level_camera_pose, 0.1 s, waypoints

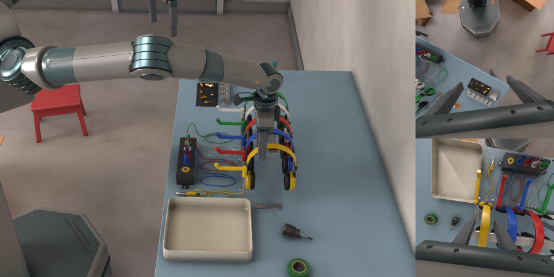R 168 1053 1255, 0 100 0, 3 0 100, 53. L -161 925 1820, 0 100 0, -58 0 81, 128. Camera 1257, 0 63 78, 100 -1 0
R542763564500600500503500600053 L460731705500600500442500581128

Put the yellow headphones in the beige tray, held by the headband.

R542763564500600500502500600013
